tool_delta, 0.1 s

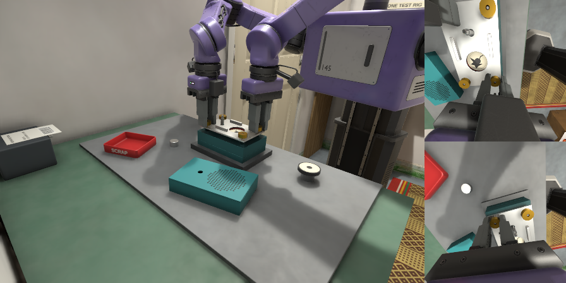R -10 230 637, 0 100 0, 75 0 66, 22. L 124 231 602, 0 100 1, 85 0 52, 21. Base. Camera 325, 1 42 91, 100 -2 0

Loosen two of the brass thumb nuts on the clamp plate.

R501500500500500434491 L501500500500499434492 B500500500
